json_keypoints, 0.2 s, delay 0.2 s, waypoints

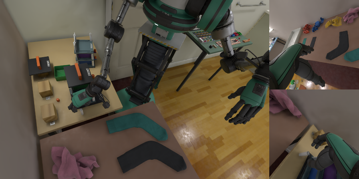R 592 -177 886, -7 -20 -98, 86 -50 4, 44, tips 14 18 124, 24 76 125, 6 76 125, -10 40 66, -22 39 60. L 380 430 1176, 0 0 -100, -100 0 0, 96, tips 15 12 123, 21 -106 124, 4 -106 126, -13 -107 122, -28 -104 102. Base. Camera 836 139 1599, -58 -14 -80, -45 87 18
{"right": {"points": [600.7, -153.1, 1002.7, 564.3, -161.1, 884.3, 619.1, -193.1, 886.7], "thumb": [14.5, 17.6, 123.8], "index": [23.9, 76.1, 125.2], "middle": [6.3, 76.1, 125.1], "ring": [-9.8, 40.1, 65.9], "little": [-21.5, 39.4, 59.6]}, "left": {"points": [379.8, 430.0, 1295.9, 322.0, 430.3, 1175.8, 438.0, 430.4, 1176.0], "thumb": [15.0, 12.1, 123.0], "index": [21.1, -105.7, 124.2], "middle": [3.6, -106.4, 125.8], "ring": [-12.5, -106.9, 121.6], "little": [-28.1, -104.4, 102.2]}, "base": [0.0, 0.0, 0.000]}

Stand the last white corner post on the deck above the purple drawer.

{"right": {"points": [601.2, -153.6, 1000.7, 565.3, -162.0, 882.3, 619.2, -193.3, 884.6], "thumb": [14.6, 17.7, 123.8], "index": [23.9, 74.5, 125.3], "middle": [6.3, 75.1, 125.0], "ring": [-9.9, 40.2, 65.8], "little": [-21.3, 39.5, 59.7]}, "left": {"points": [380.0, 430.2, 1295.4, 322.0, 430.2, 1175.4, 438.0, 430.2, 1175.4], "thumb": [15.0, 12.0, 123.1], "middle": [3.7, -106.0, 125.8]}, "base": [0.1, -0.4, 0.001]}
